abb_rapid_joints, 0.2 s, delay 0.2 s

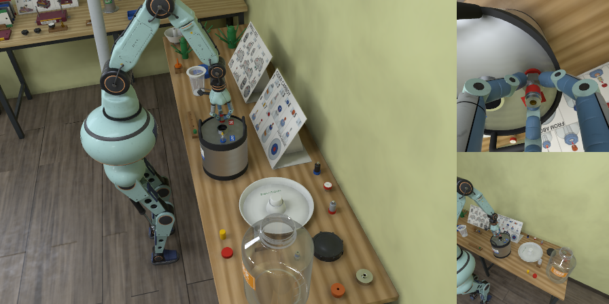R joints 9 27 123 2 25 -40, 398 -65 237, 1 0 -100, 87 50 0, 16, tips 0 -16 146, 14 8 146, -14 9 146. Torso joints 318. Base. Camera 166 -1625 1460, 12 73 -67, 98 -21 -6
MoveAbsJ [9.1,27.4,123.1,1.5,24.9,-40.2], vmax, fine, tool0;
g_MoveTo 16.5;
Set_thumb [0.0,-16.0,145.5];
Set_index [14.4,7.9,145.9];
Set_middle [-13.7,8.8,146.0];
Set_torso [317.6];
Set_base [0.0,0.0,0.0];

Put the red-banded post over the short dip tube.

MoveAbsJ [9.1,27.5,123.2,2.1,24.5,11.5], vmax, fine, tool0;
g_MoveTo 1.9;
Set_thumb [0.0,-4.8,140.1];
Set_index [0.1,0.7,138.7];
Set_middle [1.4,-0.6,137.3];
Set_base [0.1,-0.2,0.0];
